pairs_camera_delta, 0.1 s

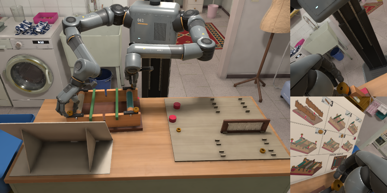R -350 73 1086, -4 82 57, -77 34 -54, 26, tips 16 25 124, 25 67 125, 6 68 125, -13 40 58. L -65 -70 1278, -2 78 63, 20 62 -76, 26, tips 19 -24 123, 25 -66 125, 6 -66 124, -13 -41 58. Base. Camera 839, 1 -80 -60

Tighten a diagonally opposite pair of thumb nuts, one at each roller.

R: position x=+0 y=-1 z=+1 rotation rx=+0.2 ry=-14.0 rz=-10.4 grip=+7 thumb thumb_x=+1 thumb_y=-4 thumb_z=+0 index index_x=+0 index_y=+5 index_z=+0 middle middle_x=+0 middle_y=+3 middle_z=+0 ring ring_x=+0 ring_y=+0 ring_z=+4 | L: position x=+1 y=-1 z=+0 rotation rx=+0.2 ry=-18.5 rz=-13.7 grip=+8 thumb thumb_x=-1 thumb_y=+5 thumb_z=+0 index index_x=+1 index_y=-7 index_z=+0 middle middle_x=+0 middle_y=-5 middle_z=+0 ring ring_x=+0 ring_y=+0 ring_z=+4
